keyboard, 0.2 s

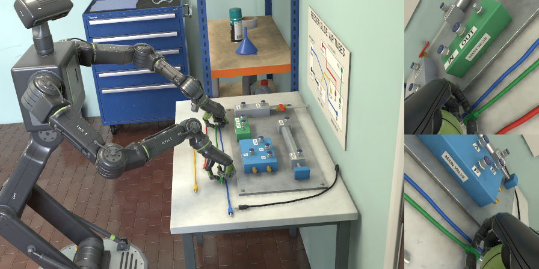R -13 980 1545, -7 97 -23, 100 8 2, 1, tips 18 37 105, 18 62 106, 6 44 67, -10 42 59, -21 40 54. L -22 980 1966, -9 97 22, -100 -9 -2, 1, tips 17 -37 105, 18 -62 106, 6 -44 67, -10 -41 60, -22 -41 54. Base. Camera 1802, -4 46 89, 100 8 0

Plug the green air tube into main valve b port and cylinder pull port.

R> r1 s1 k8 q1 x1 L> r1 w1 i8 x1
